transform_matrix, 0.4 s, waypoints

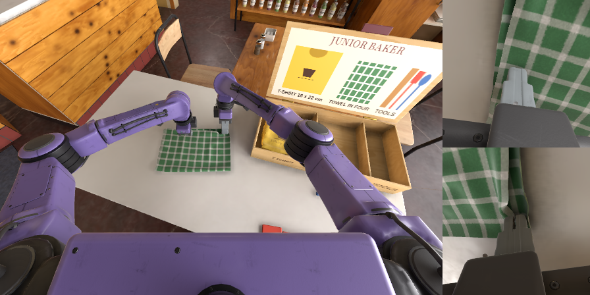R 557 -16 21, -26 0 -97, 97 0 -26, 2. L 546 142 20, 17 0 -99, -99 -1 -17, 0. Base. Head 0 60. Camera 117 0 640, 50 0 -87, 0 -100 0
right matrix: 0.000 0.967 -0.255 0.557 1.000 0.000 -0.001 -0.016 -0.001 -0.255 -0.967 0.021; gripper: 0.002
left matrix: 0.006 -0.986 0.168 0.546 -1.000 -0.006 0.002 0.142 -0.001 -0.168 -0.986 0.020; gripper: 0.000
base: 0.000 0.000 0.000
head: -0.001 1.052

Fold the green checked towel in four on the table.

right matrix: 0.000 0.967 -0.256 0.557 1.000 0.000 -0.001 -0.016 -0.001 -0.256 -0.967 0.022; gripper: 0.020
left matrix: 0.007 -0.985 0.171 0.546 -1.000 -0.006 0.003 0.142 -0.002 -0.171 -0.985 0.020
head: -0.001 1.049
